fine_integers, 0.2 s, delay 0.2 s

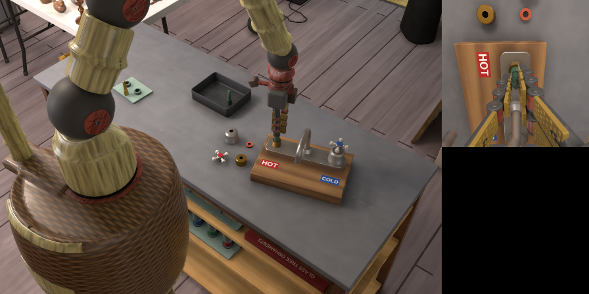R 578 -164 131, 0 0 -100, 98 22 0, 9. Base. Camera -399 -636 1178, 57 40 -72, 54 -84 -4
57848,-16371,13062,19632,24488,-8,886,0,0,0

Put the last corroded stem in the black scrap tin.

57814,-16231,13730,28258,13701,-34,0,-4,1,1
